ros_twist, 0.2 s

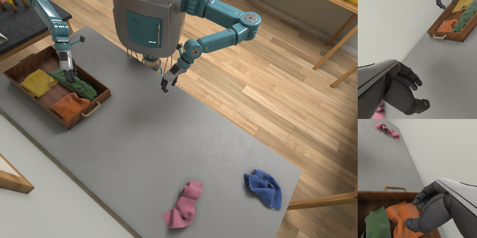R 502 -252 974, 6 3 -100, 94 34 7, 32, tips 15 23 125, 21 70 125, 4 70 126. L 438 224 1012, 0 1 -100, -81 58 1, 34, tips 15 -23 125, 21 -72 126, 4 -71 125. Base. Camera 1042 312 1792, -49 0 -87, -22 97 12

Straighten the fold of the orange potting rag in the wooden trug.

right_twist: {linear: {x: 0.060, y: -0.013, z: -0.070}, angular: {x: -0.03, y: 0.02, z: -0.67}}
right_gripper: {position: 0.033}
right_thumb: {thumb_x: 0.000, thumb_y: 0.000, thumb_z: 0.000}
right_index: {index_x: 0.000, index_y: 0.000, index_z: 0.000}
right_middle: {middle_x: 0.000, middle_y: 0.000, middle_z: 0.000}
left_twist: {linear: {x: 0.000, y: 0.000, z: 0.000}, angular: {x: 0.00, y: 0.00, z: 0.00}}
left_gripper: {position: 0.034}
left_thumb: {thumb_x: 0.000, thumb_y: 0.000, thumb_z: 0.000}
left_index: {index_x: 0.000, index_y: 0.000, index_z: 0.000}
left_middle: {middle_x: 0.000, middle_y: 0.000, middle_z: 0.000}
cmd_vel: {linear: {x: 0.000, y: 0.000}, angular: {z: 0.00}}
